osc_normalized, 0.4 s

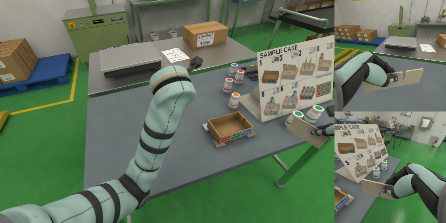R 551 -240 199, 43 39 -81, 67 -75 0, 0, tips 13 34 104, 18 42 105, 7 44 105. L 545 173 265, 67 -18 -72, -28 -96 -2, 0, tips 13 -34 104, 18 -42 105, 4 -45 105. Base. Head 20 36. Camera 154 29 570, 66 28 -70, 34 -94 -5

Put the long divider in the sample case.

[-0.065, -0.182, -0.152, -0.001, 0.002, -0.214, 1.00, 0.000, 0.000, 0.000, 0.000, 0.000, 0.000, 0.000, 0.000, 0.000, 0.094, -0.429, -0.354, 0.006, 0.000, -0.235, 1.00, 0.000, 0.000, 0.000, 0.000, 0.000, 0.000, 0.000, 0.000, 0.000, 0.000, 0.000, 0.000, 0.000, 0.000]
